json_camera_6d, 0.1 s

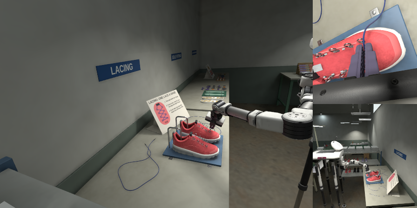R 385 158 1091, 8 63 78, 83 39 -40, 4. Base. Camera 639, -9 -94 -32
{"arm": {"position": [0.385, 0.158, 1.091], "rotation": [0.557, -0.674, 0.486, 0.826, 0.392, -0.404], "gripper": 0.004}, "base": [0.000, 0.000, 0.000]}

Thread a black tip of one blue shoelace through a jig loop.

{"arm": {"position": [0.381, 0.159, 1.087], "rotation": [0.557, -0.674, 0.486, 0.826, 0.392, -0.404], "gripper": 0.000}, "base": [0.000, 0.000, 0.000]}
